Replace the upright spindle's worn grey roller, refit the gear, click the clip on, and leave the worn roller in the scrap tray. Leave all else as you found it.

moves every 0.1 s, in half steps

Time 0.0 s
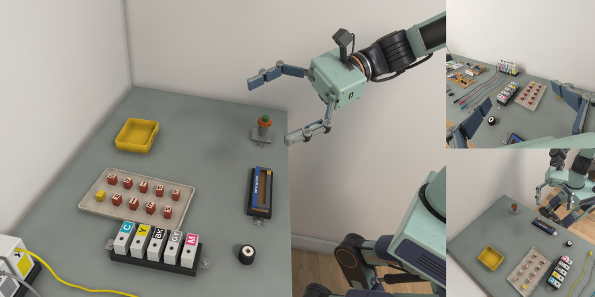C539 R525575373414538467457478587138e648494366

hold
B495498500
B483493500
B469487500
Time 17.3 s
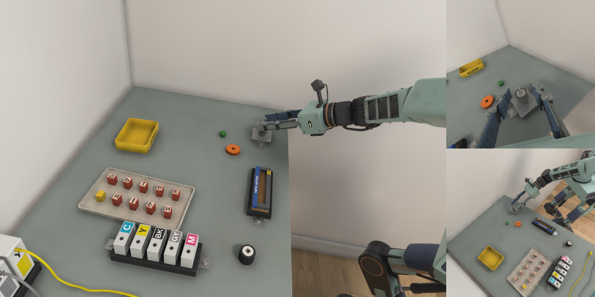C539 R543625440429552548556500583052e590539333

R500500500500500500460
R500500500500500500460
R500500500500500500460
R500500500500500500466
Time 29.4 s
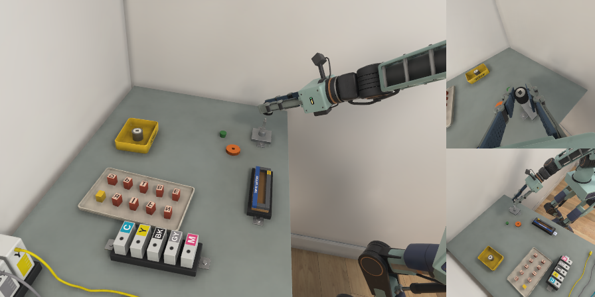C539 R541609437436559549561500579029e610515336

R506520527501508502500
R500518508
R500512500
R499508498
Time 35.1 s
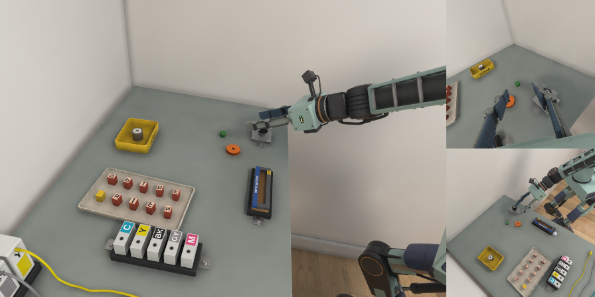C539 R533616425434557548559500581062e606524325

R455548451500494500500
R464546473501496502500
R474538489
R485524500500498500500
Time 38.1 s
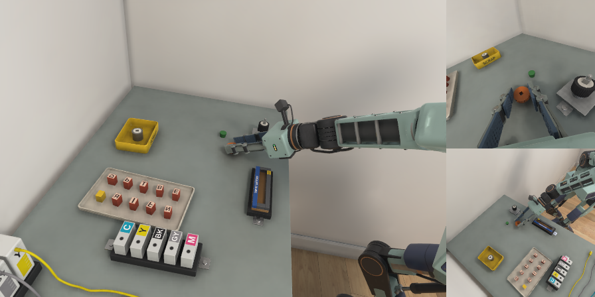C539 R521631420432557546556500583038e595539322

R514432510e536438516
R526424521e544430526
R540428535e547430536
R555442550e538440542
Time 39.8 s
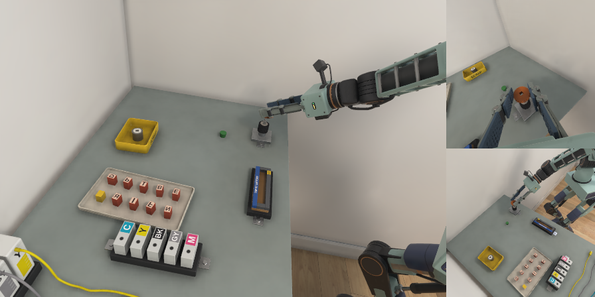C539 R543613440432557546556500583038e605519339

hold
R500500500
hold
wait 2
R500502500
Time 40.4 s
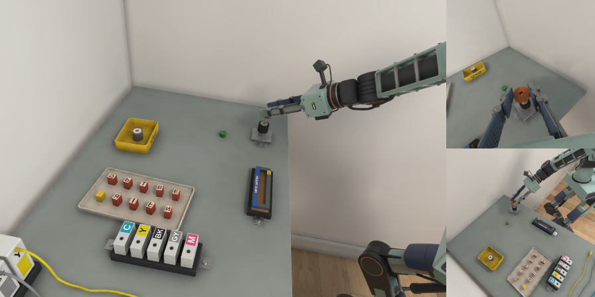C539 R543613440432557546556500583038e605519339

R498504501
R498508501
R500510500
R500512500
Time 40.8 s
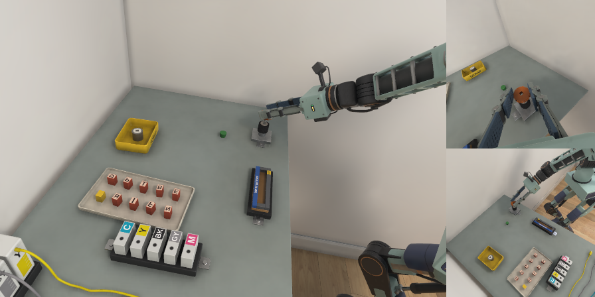C539 R543615440432557546556500583038e603520339

R499512498
R499510498
R500510500
R500512500
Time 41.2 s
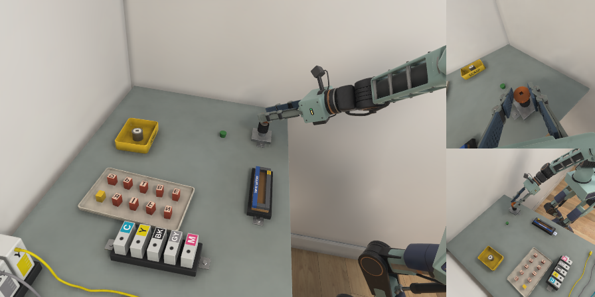C539 R543618440432557546556500583038e601522339

R500512500e488516495
R500510500
R500510500
R500510500
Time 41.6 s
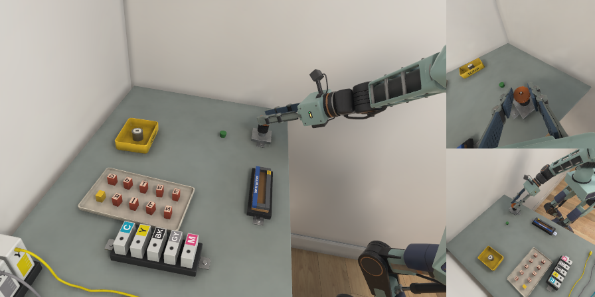C539 R543620440432557546556500583038e599525339

R500510500
R500508500
hold
hold
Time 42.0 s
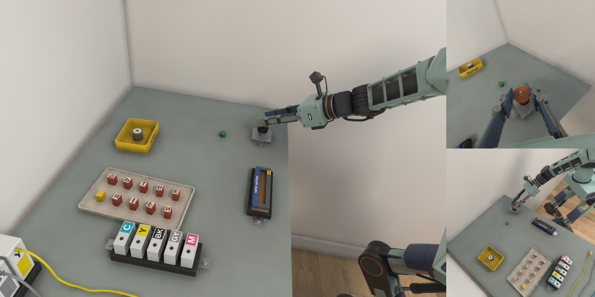C539 R543621440432557547556500583038e598526339

R500500500500500500520
hold
hold
hold
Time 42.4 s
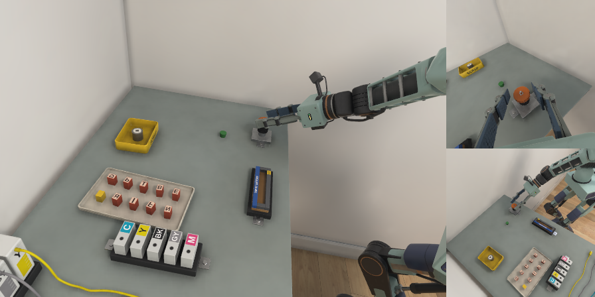C539 R543621440432557547556500583058e598526339

R500498500
R497488499
R491476497500502500492
R465474490500508500500
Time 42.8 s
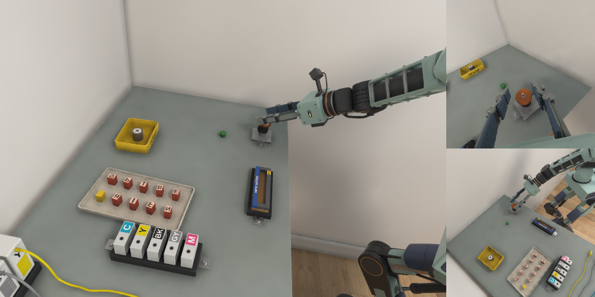C539 R542618440433557548558500582052e600524338

R437482480500512500500
R416504474500516500500
R410524474501518502500e469558447
R421536481501516502500e454580447
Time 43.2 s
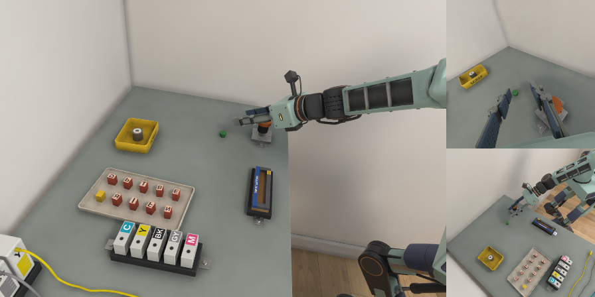C539 R524620434439557555567500574050e598529330

R436540491503510501500e456580461
R461534502e467560483
R478526505501502502500e478538496
R491516505e488520502
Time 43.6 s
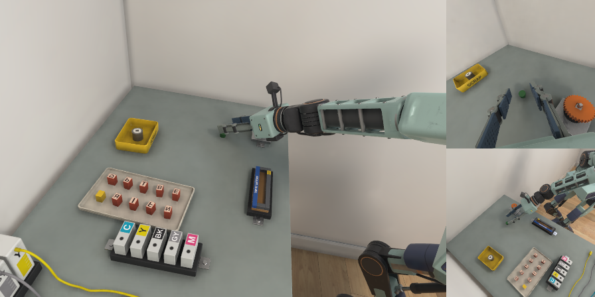C539 R516627434441556558570500572050e591542326

R494510502e494510502
Re498504501
R500500500
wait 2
R495506506499500498496
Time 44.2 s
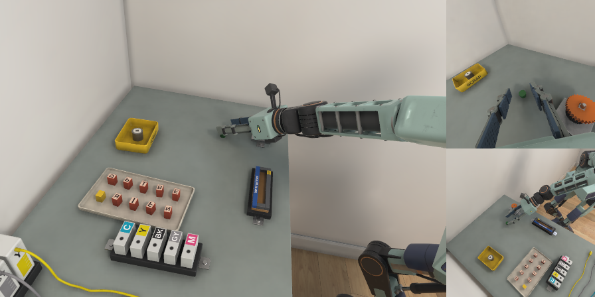C539 R516628435440555558570500572050e591543326

R491512511
R488522514500500500500
R487528512
R492524507
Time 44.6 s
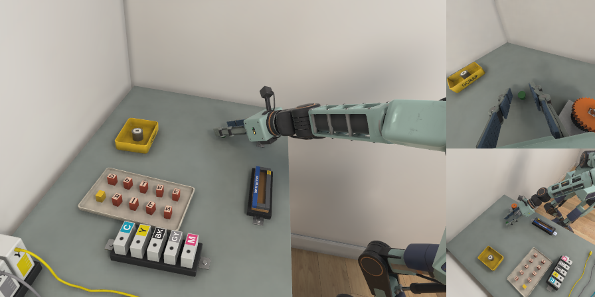C539 R513632437441556558570500572046e587547328

R497516503
R499508498
hold
hold
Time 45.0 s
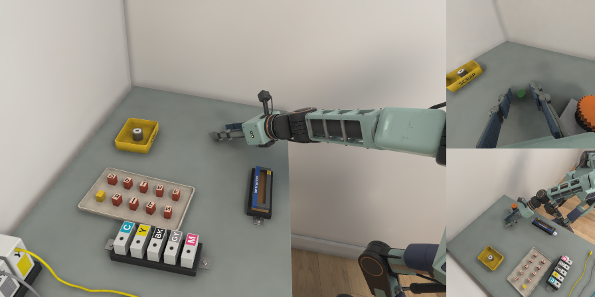C539 R513634437441556558570500572046e586549328

R501498502500500500460
R501500502500500500460
R500500500500500500460
R499500498500500500462
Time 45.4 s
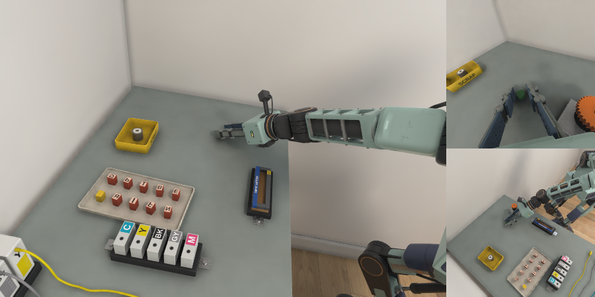C539 R513634438441556558570500572025e586549328

hold
hold
hold
hold
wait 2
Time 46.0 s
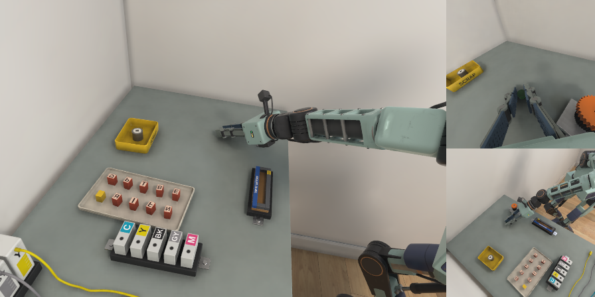C539 R513634437441556558570500572019e586549328

R500488500
R503474501
R509452501500498500500
R517434501
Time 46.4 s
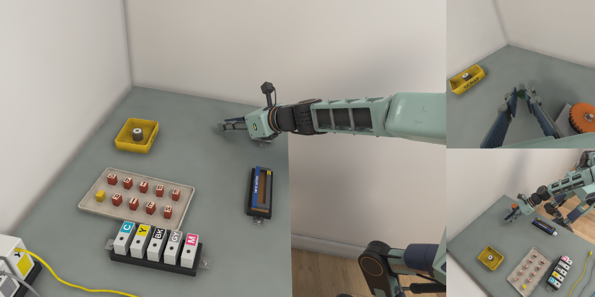C539 R514626437440556557569500572019e589544329

R534426502500494500500e540428508
R554428506500490500500e545430509
R571444507500488500500e543440510
R582460508500488500500e539450511
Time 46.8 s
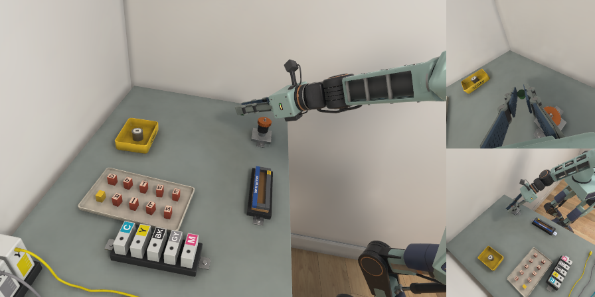C539 R527612438436556553563500577019e598529331

R582476508500486500500e528462514
R574488508499486498500e519472519
R554504506500490500500e505488517
R537516503e493504513
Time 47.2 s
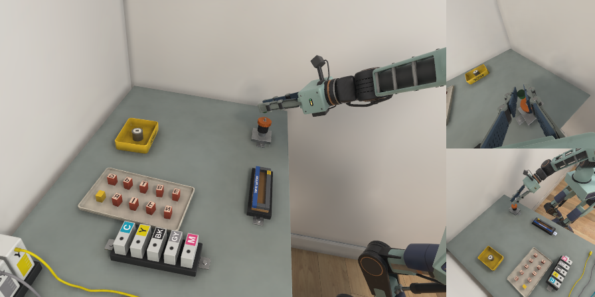C539 R541611440431555547556500583019e603523335

R518518503500498500500e487510504
R507516502
R499512503
R498508501
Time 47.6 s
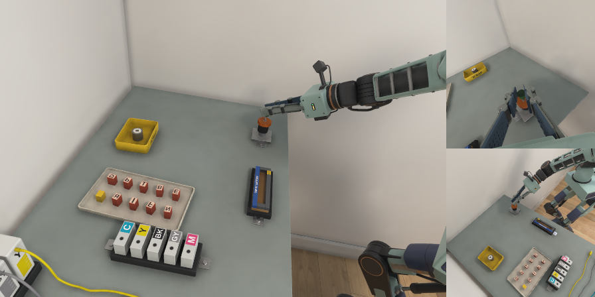C539 R543614440431556546556500583019e600525335

hold
R500502500
R500502500
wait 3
R501502497
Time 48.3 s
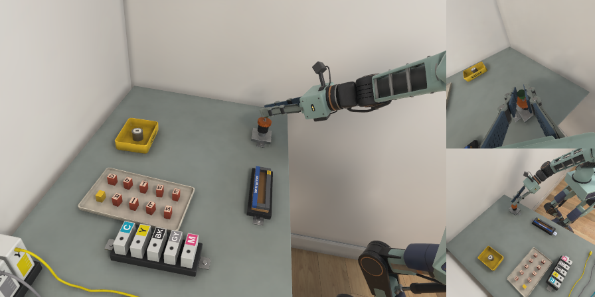C539 R543614440431556546556500583019e599525335

R501504497
R502508499
R501510502
R500510500
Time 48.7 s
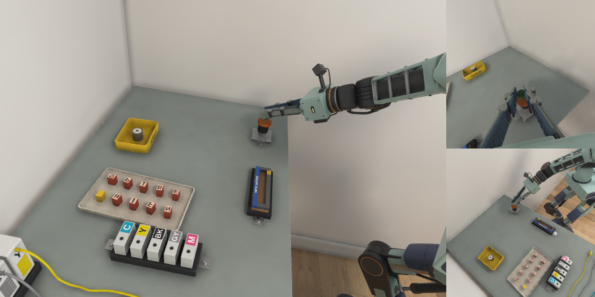C539 R543616440431556546556500583019e598527335

R500510500
R500512500
R500512500
R500512500
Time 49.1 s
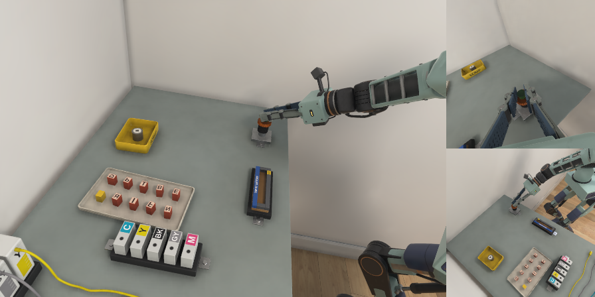C539 R543618440431556546556500583019e597528335

R500512500
R500516500
R500522500
R500526500
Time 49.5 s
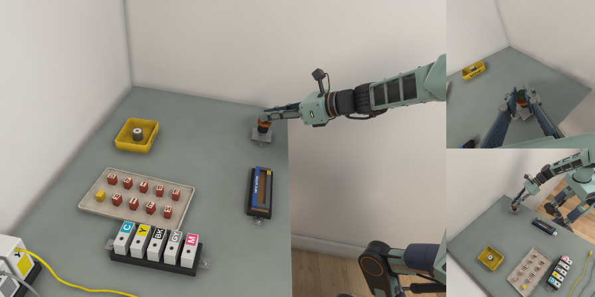C539 R543618440430554547556500583019e596530336

R500530500
R500534500
R500538500
R497504503499500496500
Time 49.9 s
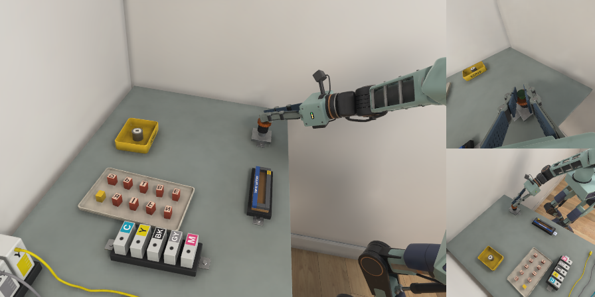C539 R543619440429553547556501583019e595531335

R498504501
hold
R499504503499500498500
hold
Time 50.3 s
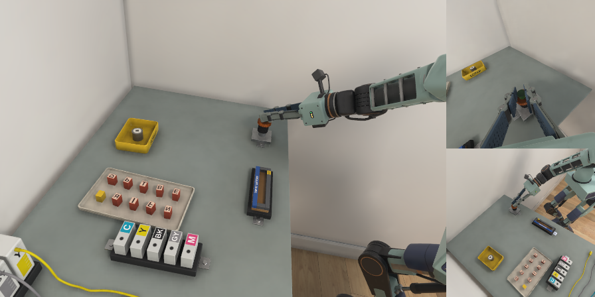C539 R543619440430554547556500583019e596529336

hold
R500504500499500496500
R500502500
hold
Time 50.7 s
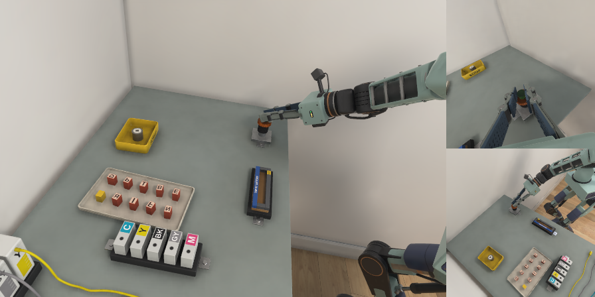C539 R543618440431555547556500583019e597529336

hold
R500500500
hold
R500498500
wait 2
R500496500
hold
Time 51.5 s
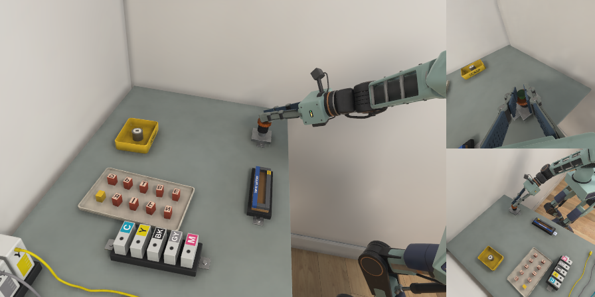C539 R543618440431556547556500583019e597528336

R500494500
R500500500
hold
hold
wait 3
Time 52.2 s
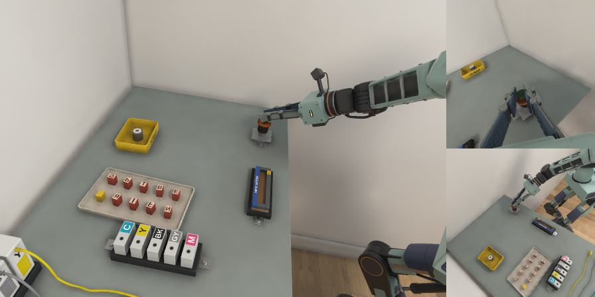C539 R543618440431556547556500583019e597528336

R500500500500500500523
hold
hold
hold
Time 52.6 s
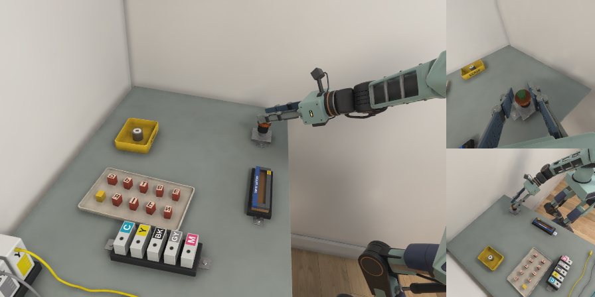C539 R543618440431555547556500583042e597528336

hold
hold
R502498499500500500528
R505488496
R510476493500500500540
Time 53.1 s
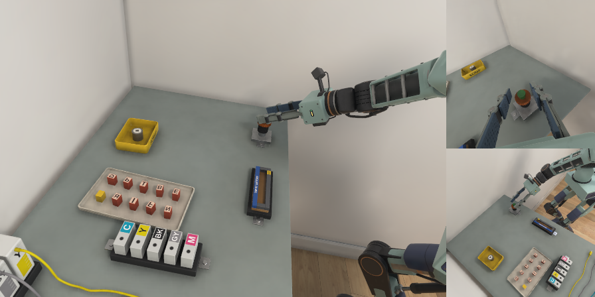C539 R543618440431556547556500583050e598527336

R521456485500500500540
R529440480500500500536
R531440480
R528450483
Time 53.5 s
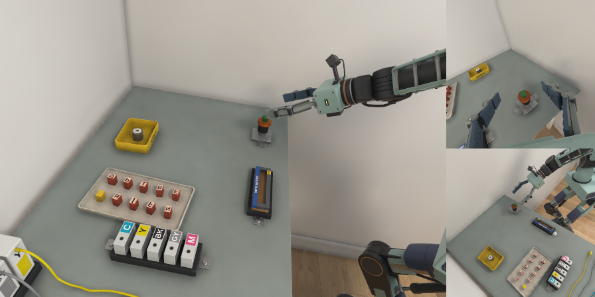C539 R549606436431555547556500583105e611515333

R519464488e551466490
R512478492e532482494
R507488496e520488496
R503494497e510494499
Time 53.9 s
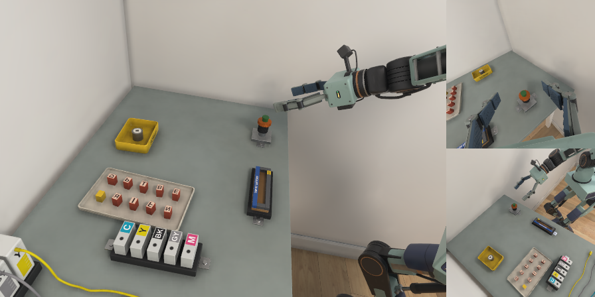C539 R552600434431555547556500583105e620510332

Re504498499
R500500500
hold
hold
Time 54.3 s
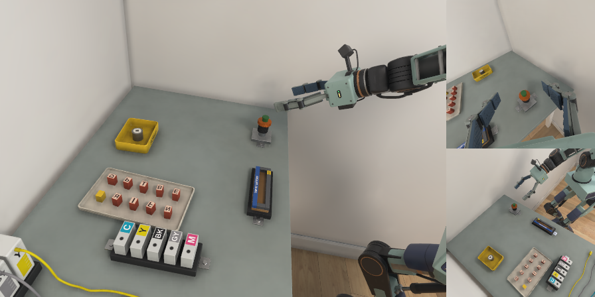C539 R552600434431555547556500583105e620510332

hold
hold
hold
hold
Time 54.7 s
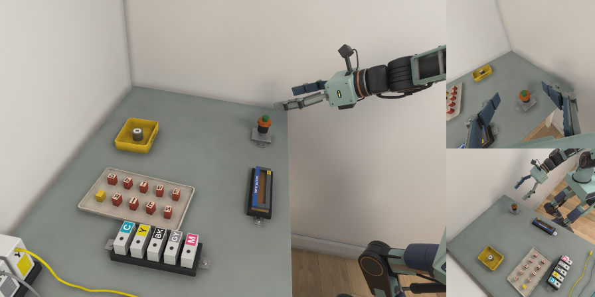C539 R552600434431555547556500583105e620510332

done
